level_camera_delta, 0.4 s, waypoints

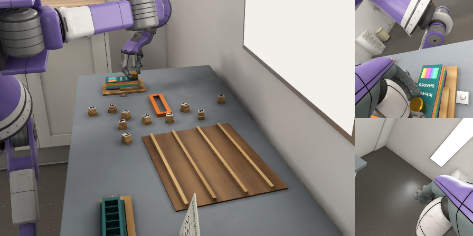R -513 251 656, 0 100 0, 18 0 -98, 96, tips 15 -12 123, 21 106 124, 4 106 125, -13 107 122. L -161 473 1357, 0 100 0, 65 0 76, 27, tips 15 -26 125, 24 -68 125, 6 -68 126, -10 -40 66. Base. Camera 532, -1 43 90, 100 3 0

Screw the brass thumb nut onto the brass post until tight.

R500500500 L501500500500539499480t500498499i500505500m500504500r500500499 B500500500
